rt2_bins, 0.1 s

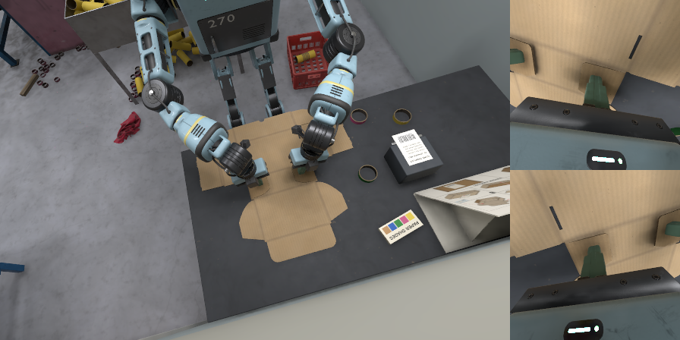R 617 -82 821, 0 21 -98, 1 98 21, 0. L 619 70 821, 1 -21 -98, -1 98 -21, 0. Base. Camera 985 -79 1692, -43 -1 -90, 25 96 -12

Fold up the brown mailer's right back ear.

0 128 128 128 128 128 128 255 128 133 145 130 128 127 255 128 128 128
